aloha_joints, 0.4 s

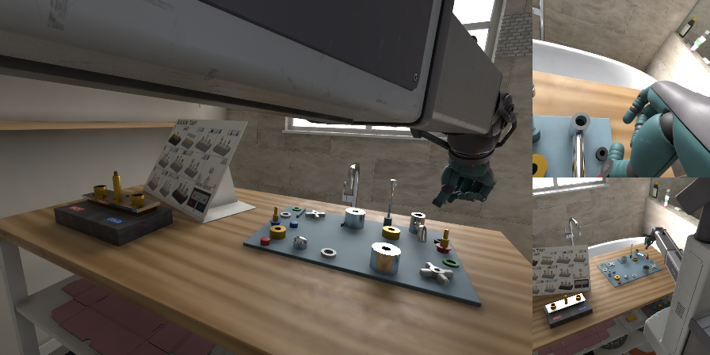R joints 17 86 220 9 -48 6, 839 -198 99, 8 20 -98, 92 -39 -1, 13, tips 17 25 104, 17 70 105, 6 36 86, -9 31 78, -18 32 70. Torso joints 705. Base. Camera 172 -153 273, 83 52 -22, 54 -84 3
[0.304, 1.494, 0.220, 0.152, -0.839, 0.111, 0.14, 0.017, 0.025, 0.104, 0.017, 0.070, 0.105, 0.006, 0.036, 0.086, -0.009, 0.031, 0.078, -0.018, 0.032, 0.070, 0.705, 0.000, 0.000, 0.000]

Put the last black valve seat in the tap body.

[0.290, 1.398, 0.224, 0.050, -0.721, 0.266, 0.14, 0.017, 0.025, 0.104, 0.017, 0.070, 0.105, 0.006, 0.036, 0.086, -0.009, 0.031, 0.078, -0.017, 0.032, 0.071, 0.705, 0.000, 0.000, 0.000]
